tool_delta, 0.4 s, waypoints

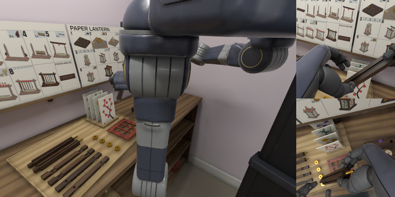R -99 173 723, -21 70 -68, -31 61 73, 16, tips 15 28 125, 25 60 126, 7 60 125, -10 42 56, -22 41 51. L -114 219 626, -30 62 73, 93 36 8, 34, tips 15 -22 124, 24 -71 125, 6 -71 125, -10 -41 65, -21 -39 59. Base. Camera 498, 1 41 91, 100 -3 0

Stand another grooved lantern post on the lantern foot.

R461546408478472470485t502519494i498489496m499493497r500500500l500500500 L382403517472466520499t500500500i500500500m500500500r500500500l500500500 B500500500
